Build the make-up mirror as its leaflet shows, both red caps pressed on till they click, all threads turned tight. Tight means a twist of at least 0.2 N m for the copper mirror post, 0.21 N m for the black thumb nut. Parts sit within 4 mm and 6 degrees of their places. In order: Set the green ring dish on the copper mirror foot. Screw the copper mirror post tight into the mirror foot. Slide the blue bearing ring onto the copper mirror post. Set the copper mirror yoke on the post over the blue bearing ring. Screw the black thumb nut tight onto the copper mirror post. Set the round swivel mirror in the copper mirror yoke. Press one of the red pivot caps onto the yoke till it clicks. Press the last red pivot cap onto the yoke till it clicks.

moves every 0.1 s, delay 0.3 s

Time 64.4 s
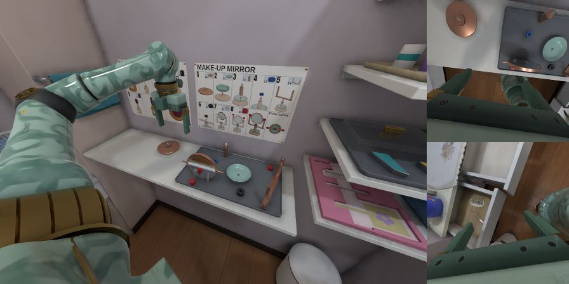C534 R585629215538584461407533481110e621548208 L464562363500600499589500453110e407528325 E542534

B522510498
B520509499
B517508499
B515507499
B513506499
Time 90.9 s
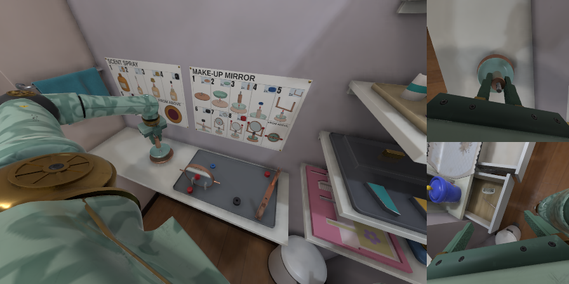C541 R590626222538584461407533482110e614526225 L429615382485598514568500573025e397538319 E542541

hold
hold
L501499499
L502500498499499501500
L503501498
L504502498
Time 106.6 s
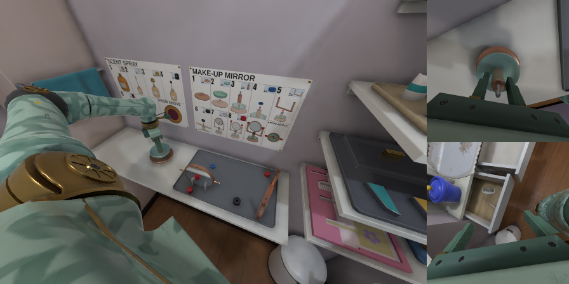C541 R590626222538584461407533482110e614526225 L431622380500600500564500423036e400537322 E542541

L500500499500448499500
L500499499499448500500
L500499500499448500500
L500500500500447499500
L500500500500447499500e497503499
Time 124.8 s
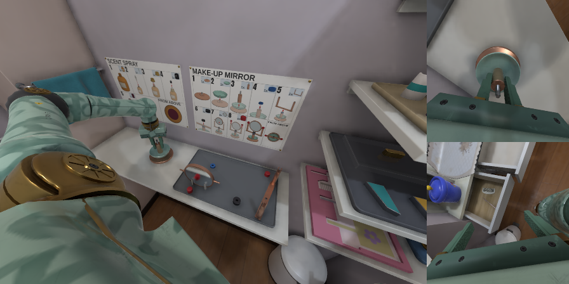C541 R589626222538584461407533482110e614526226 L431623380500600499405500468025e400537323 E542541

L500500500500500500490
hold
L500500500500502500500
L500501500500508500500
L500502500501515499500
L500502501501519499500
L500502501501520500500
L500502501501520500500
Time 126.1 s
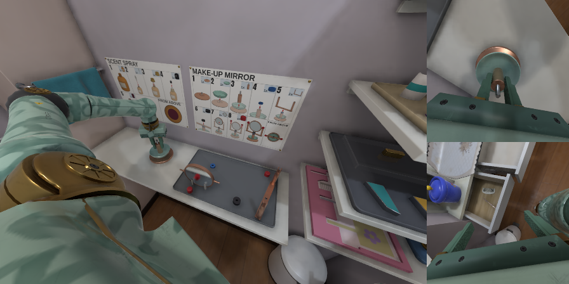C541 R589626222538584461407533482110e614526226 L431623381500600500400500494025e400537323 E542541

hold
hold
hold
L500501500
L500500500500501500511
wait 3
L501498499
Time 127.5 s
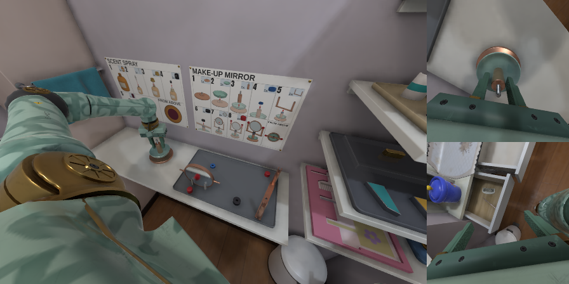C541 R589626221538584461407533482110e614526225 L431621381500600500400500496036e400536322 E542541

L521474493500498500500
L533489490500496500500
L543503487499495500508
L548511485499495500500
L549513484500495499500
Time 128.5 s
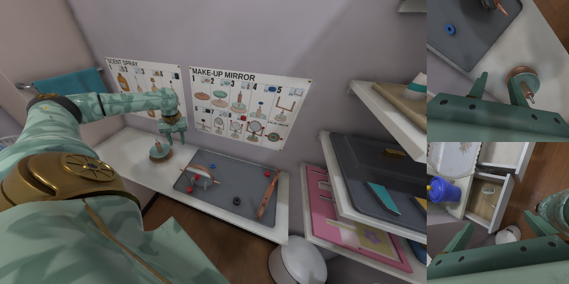C541 R589626222538584461407533482110e614526225 L463611371500600500401500484044e407548328 E542541

L548513485500495500500
L544512486500495500500
L537513488500495500500
L524513492
L511512496
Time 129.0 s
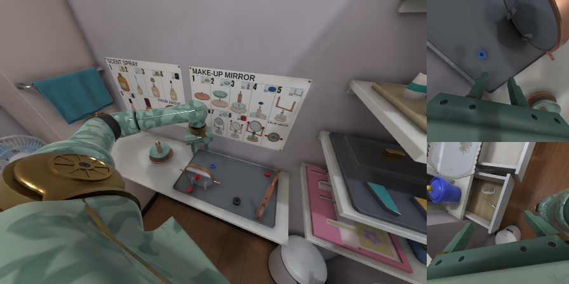C541 R589626222538584461407533482110e614526225 L487618363500600500403500475044e421560334 E542541

L504509498
L501505499
hold
hold
hold
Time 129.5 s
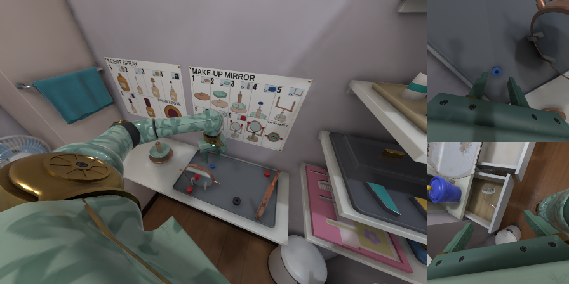C541 R589626222538584461407533482110e614526225 L499624360500600500404500471044e431567336 E542541

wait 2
L500505501
L500510502
L500517502
L499521501
L500517500
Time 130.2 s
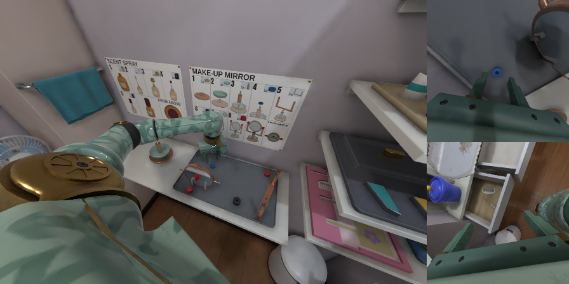C541 R589626222538584461407533482110e614526225 L499626360500600500404500471044e431568336 E542541

L500511500
L500506500
L500503499
L500501499
hold
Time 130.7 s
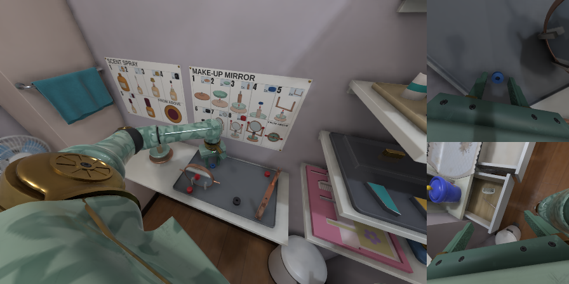C541 R589626222538584461407533482110e614526225 L499635361500600500404500471044e432572334 E542541

L499500500500499500472
hold
L500500500500500500500
hold
hold
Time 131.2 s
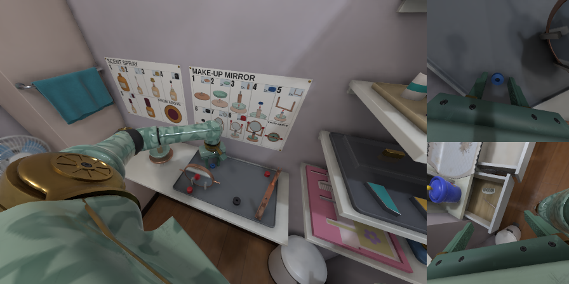C541 R589626222538584461407533482110e614526225 L499635361500600500404500471029e432572334 E542541

hold
L499492500
L496485500
L487480503
L475477506
L463477510
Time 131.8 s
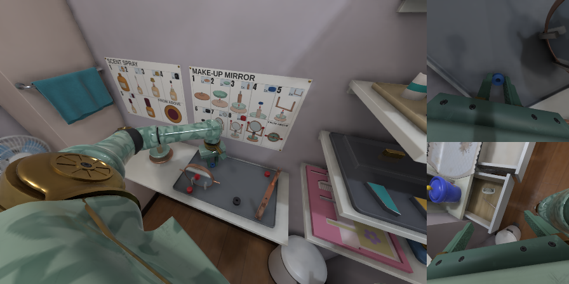C541 R589626221538584461407533482110e614526225 L499633361500600500404500471025e432572334 E542541

L455480512
L452481512
L452482512
L452481512
L452481513
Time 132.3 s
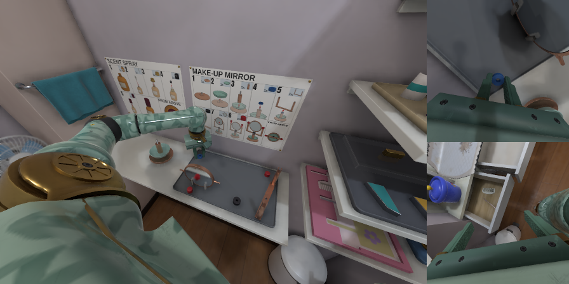C541 R589626221538584461407533482110e614526225 L481622365500600500404500471025e419561333 E542541

L452481513
L452481512
L452481512
L453482512
L458484511
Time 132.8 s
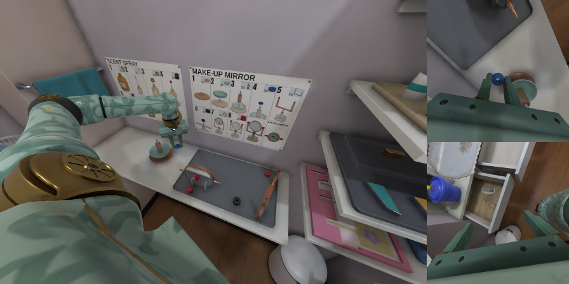C541 R589626221538584461407533482110e614526225 L455612372500600500404500471025e404543326 E542541

L465488509
L477496506
L487504503
L495506501
L499505500
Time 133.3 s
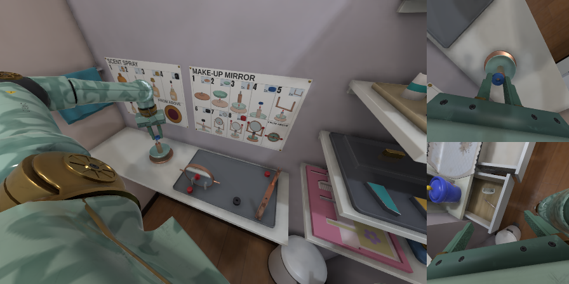C541 R590626222538584461407533482110e614526225 L433604378501600500404500470025e398528318 E542541

hold
hold
hold
L500500501
L499501503
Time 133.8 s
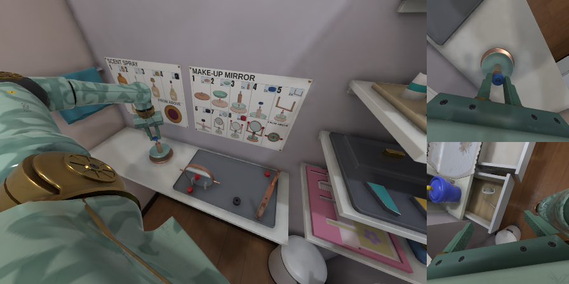C541 R589626222538584461407533482110e614526225 L431607378500600500404500470025e398528319 E542541

L499502504
L499502504
L499503503501500500500
L499504501
L499505500
L500505500
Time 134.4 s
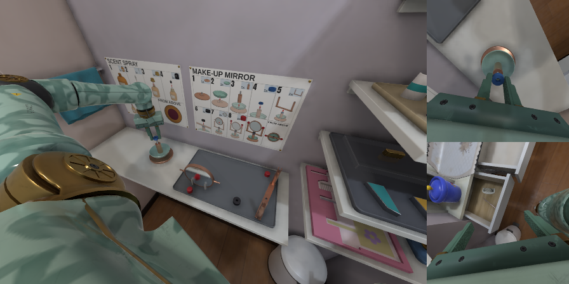C541 R589626221538584461407533482110e614526225 L431608380500600500404500470025e398530319 E542541

L500505500
L500505500
L500505500
L500505499
L500505499
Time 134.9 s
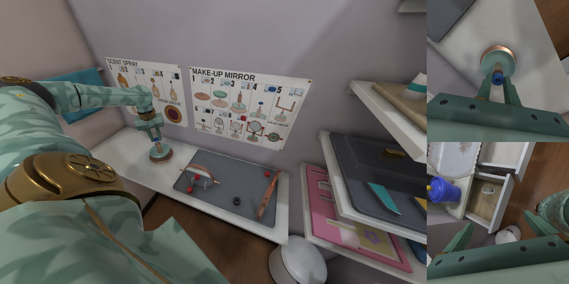C541 R589626222538584461407533482110e614526225 L431611380500600500404500470025e399531320 E542541

L500505500
L500506500
L500505500
L500505499
L500505499
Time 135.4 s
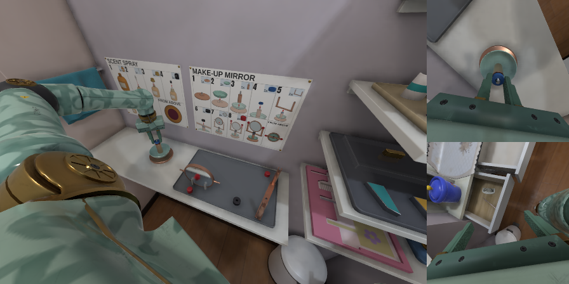C541 R589626222538584461407533482110e614526225 L431614380500600500404500471025e399533321 E542541

L500503500
L500503500
hold
L500500500
hold
hold
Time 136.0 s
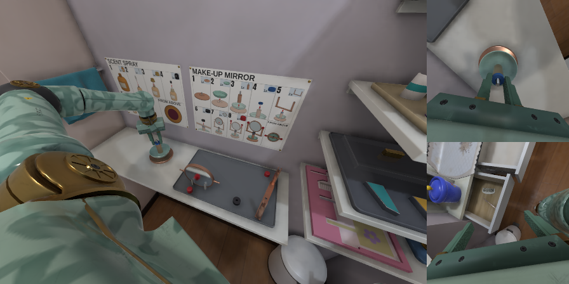C541 R589626222538584461407533482110e614526226 L431615381500600500404500470025e399533321 E542541

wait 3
L500500500500500500515
hold
hold
L500500499
L500497499
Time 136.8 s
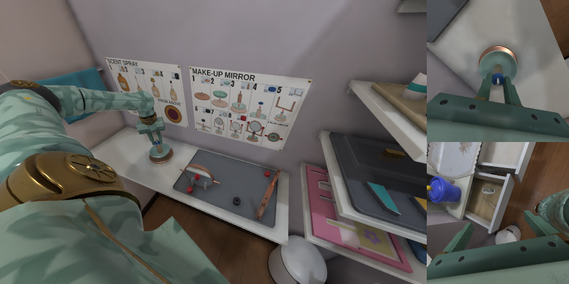C541 R589626222538584461407533482110e614526225 L431615380500600500404500470030e399533321 E542541

L500490499
L501480499
L502468498
L507462494500499500500
L518469487500497500500
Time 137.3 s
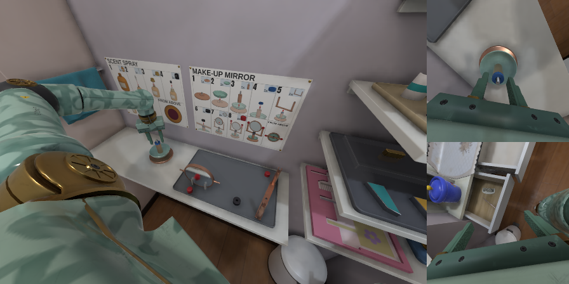C541 R589626221538584461407533482110e614526225 L431611380500600500404500470040e399531320 E542541

L528481480499495500503
L537491473499494500500
L543498469499493500500
L545501467499492500500
L545501467500492500500
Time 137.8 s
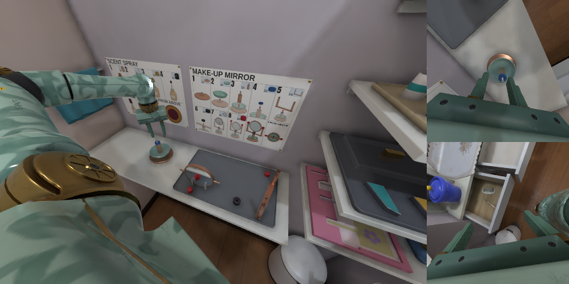C541 R589626222538584461407533482110e614526225 L440598374500600501406500465040e397526318 E542541

L545500467500492499500
L545500467499492499500
L545501467499492499500
L544502468499492500500e527553520
L544501468499492500500
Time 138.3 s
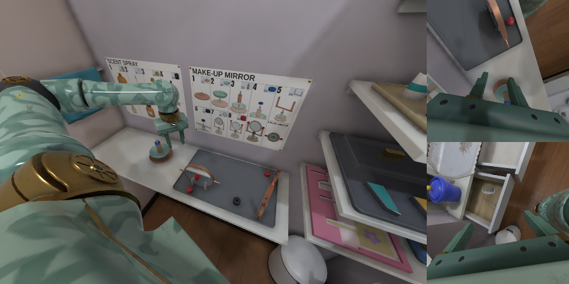C541 R589626222538584461407533482110e614526226 L464598356499600501412500452043e400531322 E542541

L546500468500492500500
L546500467500492500500
L545500467499492500500
L544500467499492499500
L544500467500492499500
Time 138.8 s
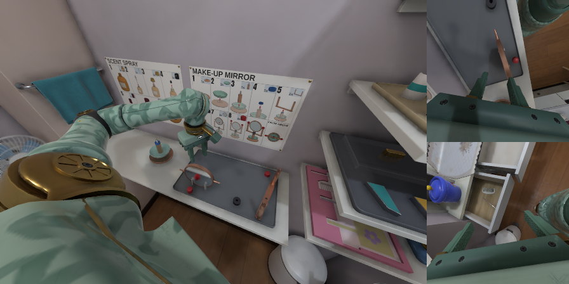C541 R589626221538584461407533482110e614526225 L489598339499600501420500440043e416556332 E542541

L544499467500492500500e554507511
L545499467499492500500e555505508
L545500467499492499500e556503503
L544500467499492499500e556501499
L544500467499492499500e555499495
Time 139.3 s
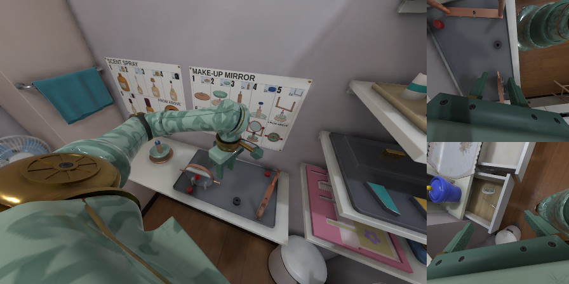C541 R589626222538584461407533482110e614526226 L513599322499600501429500429043e444563341 E542541

L541502469499493499500e550500491
L534507474499494499500e540506488
L524513482500495499500
L513516490
L505514496
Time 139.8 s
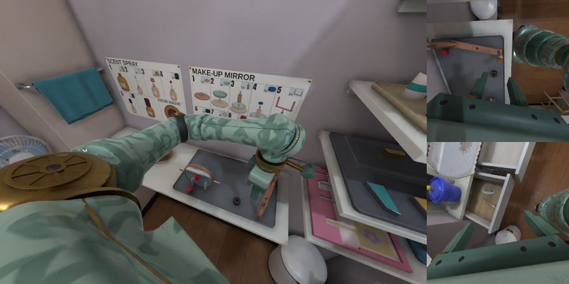C541 R589626222538584461407533482110e614526226 L536599305499600500440500420043e474563340 E542541

L501510499
L500505500
hold
L499500500
hold
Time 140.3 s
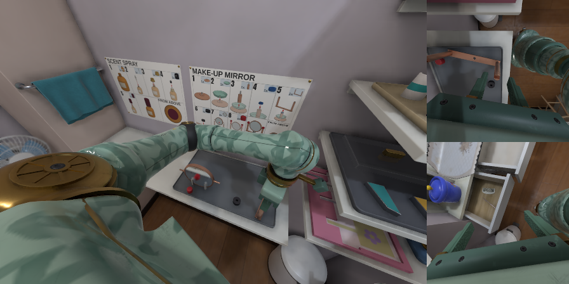C541 R589626221538584461407533482110e614526225 L541606301500600500442500418043e481568336 E542541

hold
L499504500
L499510501500499500500
L499519501
L499525501e493524490
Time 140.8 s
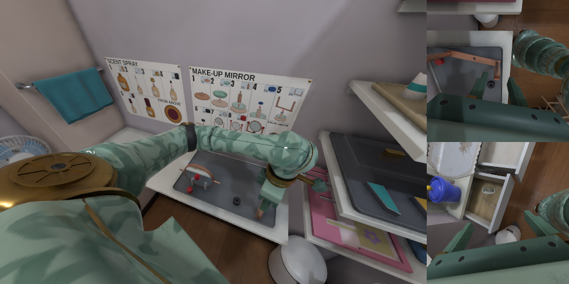C541 R589626222538584461407533482110e614526225 L541606301500600500442500418043e480568336 E542541

L499527500e493526488
L500525500500500500500e493522489
L500518500
L500511500
L500506499
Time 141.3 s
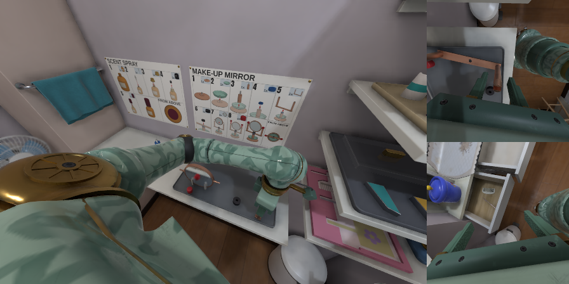C541 R589626222538584461407533482110e614526225 L541618302500600500443500418043e478578332 E542541

L499504499
hold
hold
L500499500
L500499500500500500465
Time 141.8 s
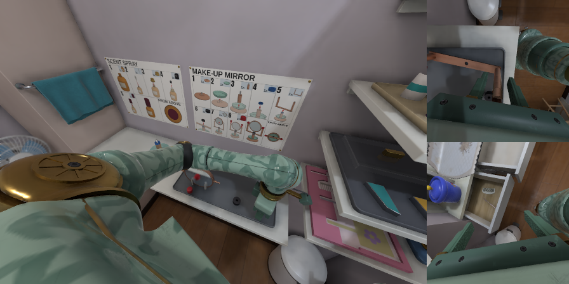C541 R589626222538584461407533482110e614526225 L541623302500600500443500418043e476583330 E542541

hold
hold
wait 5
L500493500
L500484500
L500469499
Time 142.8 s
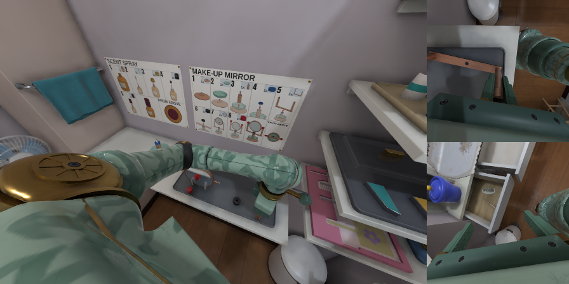C541 R589626222538584461407533482110e614526225 L541623302500600500443500418015e476583330 E542541

L500457499e510467515
L500449499e511460516
L499446500e511455515
L496447502500501500500
L490451505500502500500
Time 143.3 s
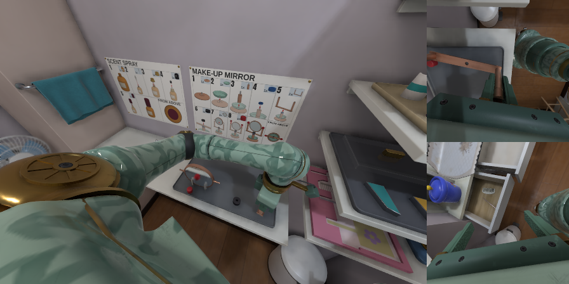C541 R589626222538584461407533482110e614526225 L541611302500600500443500418015e479573334 E542541

L479464511500503500500
L468477517500505500500
L458489523500507500500
L454497525500507500500
L452501526500507500500
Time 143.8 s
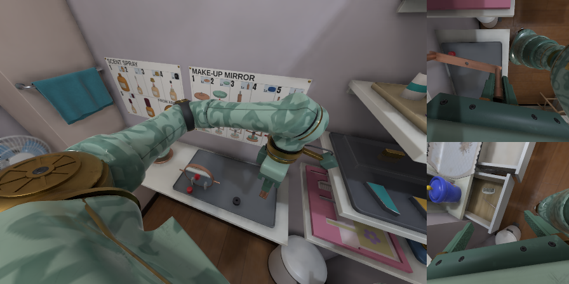C541 R589626222538584461407533482110e614526226 L536586304500600500441500419015e478551342 E542541

L452501526501507501500
L452501526501508501500
L452500527501508500500
L451501527501507500500
L451501527501507501500
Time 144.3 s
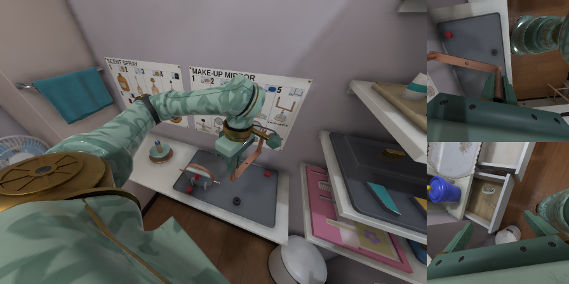C541 R589626221538584461407533482110e614526225 L512584317500600499431500428015e449550345 E542541

L451501526501507501500
L452500526501507500500
L452500526501508500500
L452500527501508500500
L452500527501507501500
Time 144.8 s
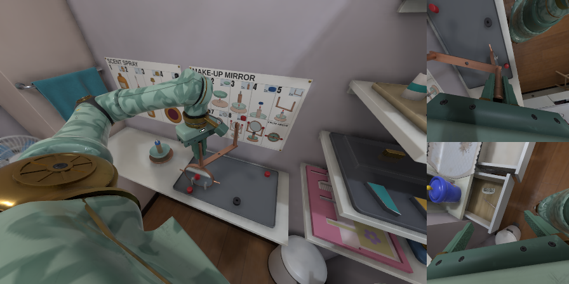C541 R589626221538584461407533482110e614526225 L486585331500600499421500438015e416546334 E542541

L452500526501507501500
L452500526501508500500
L452500526501508500500
L453500526501508500500
L453500526501508500500
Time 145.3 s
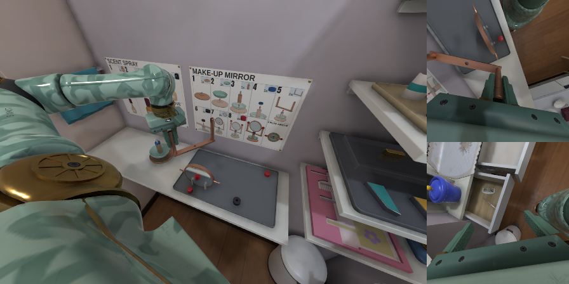C541 R589626222538584461407533482110e614526225 L461585345500600499413499450015e395529316 E542541

L453500525501507500500
L453500525501507501500
L453501526501508501500
L455502525500508500500
L462507521500506500500e499509502
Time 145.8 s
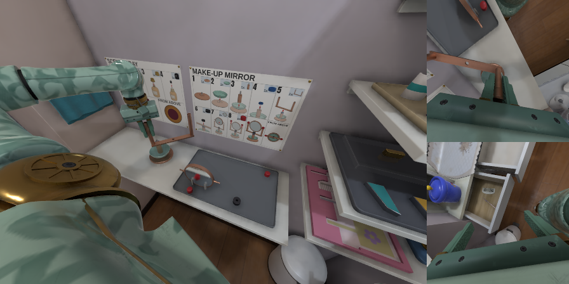C541 R589626222538584461407533482110e614526225 L432586361501600499407501464015e389523303 E542541

L472512516501504501500e500510504
L484514509501503501500
L494514504
L500510501
L501505500
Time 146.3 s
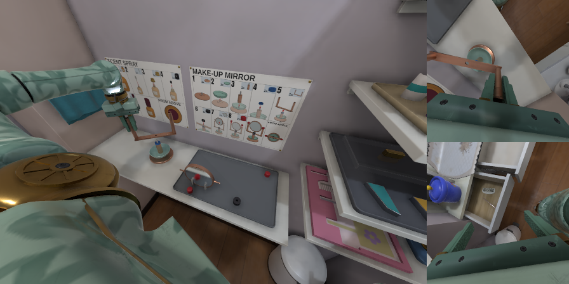C541 R590626222538584461407533482110e614526225 L413589372500600499403500474015e388526304 E542541

hold
L501500499
hold
hold
hold
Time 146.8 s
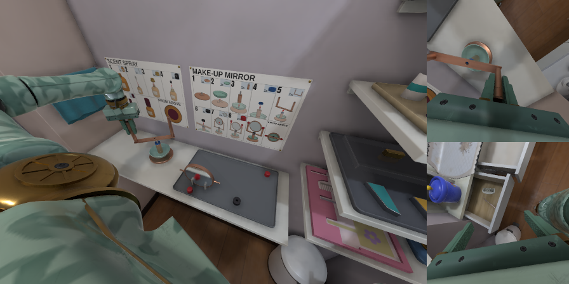C541 R590626222538584461407533482110e614526225 L411594373500600500403500475015e389527305 E542541

hold
L500499501500500499500
L500500503
L500501504
L500501504
L500501504501501499500
L500502504
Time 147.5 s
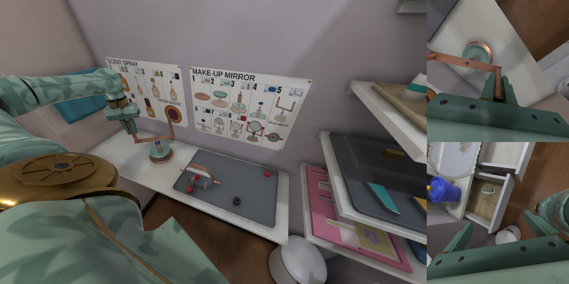C541 R590626222538584461407533482110e614526225 L411595374500600500403500475015e389528306 E542541

L499503502
L499504501
L500504500
L501504500
L501504500
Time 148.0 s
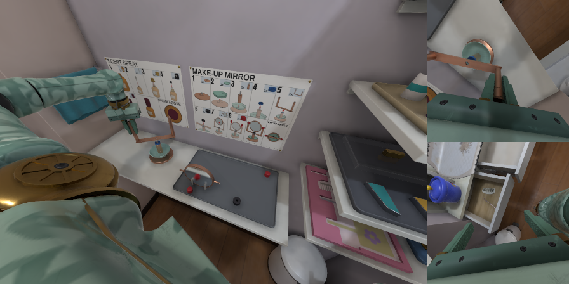C541 R589626222538584461407533482110e614526225 L411596375501600500403501476015e389529307 E542541

L500499500
hold
hold
hold
hold
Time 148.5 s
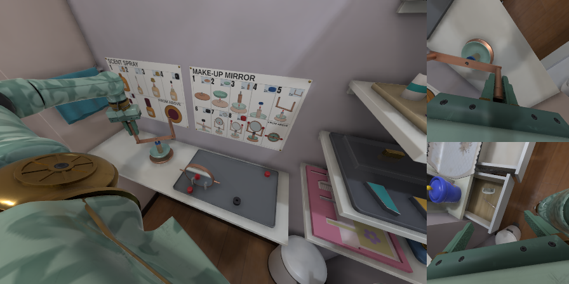C541 R590626222538584461407533482110e614526226 L411597376501600501403501476015e390529307 E542541

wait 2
L501499499
L501500498500499500500
L500501498
L500503499
L500504500
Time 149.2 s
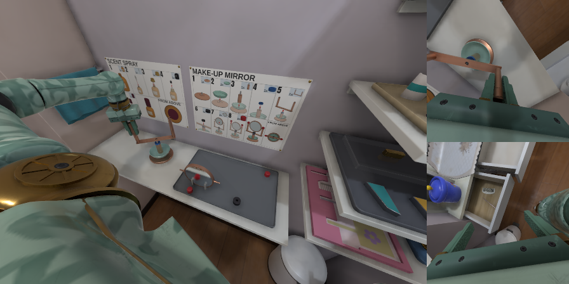C541 R590626222538584461407533482110e614526225 L411597376501600500403501476015e390529307 E542541

L500504500499500500500
L500504499
L500504499
L500503499
L500503499
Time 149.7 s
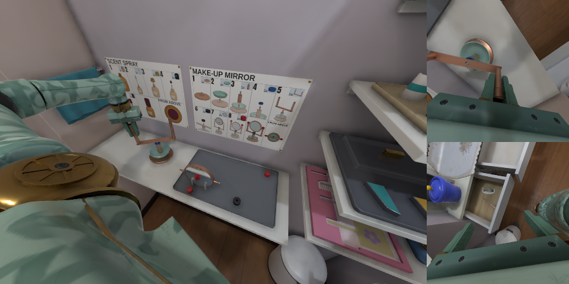C541 R590626222538584461407533482110e614526225 L411599375500600500403500475015e390529308 E542541

hold
L500499500
hold
hold
L500499499
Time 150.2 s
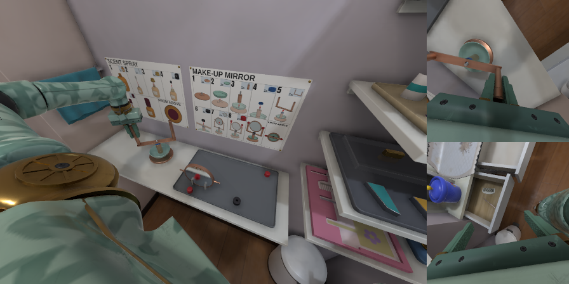C541 R590626222538584461407533482110e614526226 L411601375501600500403501475015e390530308 E542541

hold
hold
L500500499500500500517
hold
hold
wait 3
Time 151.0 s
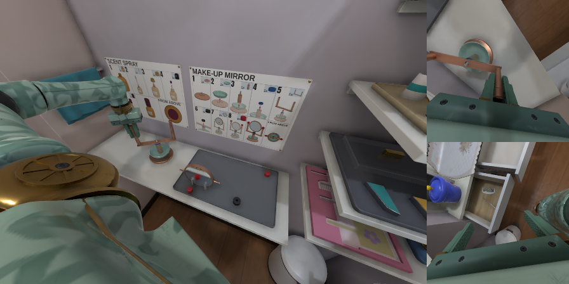C541 R589626222538584461407533482110e614526225 L411601375500600500403500475015e390529308 E542541

L500498500
L500493500
L500485500
L500472499
L500460499
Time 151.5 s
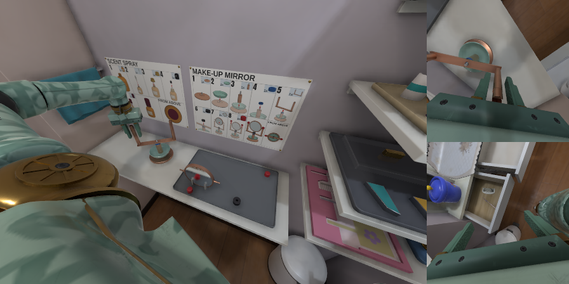C541 R589626222538584461407533482110e614526225 L411601375500600500403500475032e390529308 E542541

L503455498
L507456496
L516467491
L525481486500500500516
L535496481
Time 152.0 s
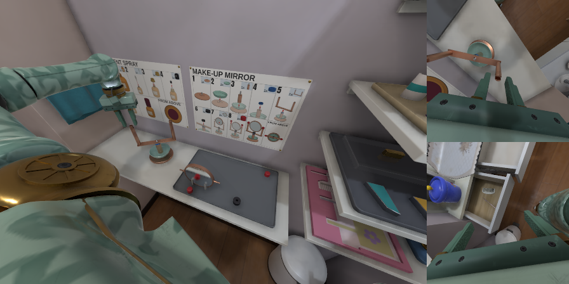C541 R590626222538584461407533482110e614526226 L412582375500600500403500475032e389526306 E542541

L542507477
L545512475e501503503
L545513475
L545513476
L545513476
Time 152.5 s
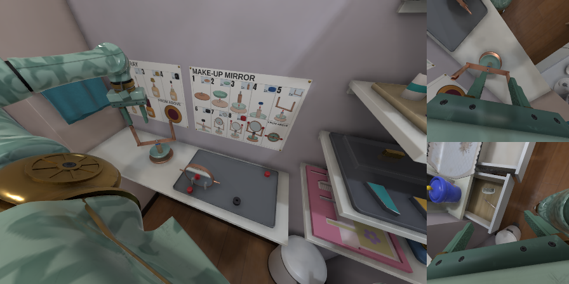C541 R589626222538584461407533482110e614526226 L431578364499600500403500475048e389523305 E542541

L546513475
L546513475
L545513476
L545513476
L545513476
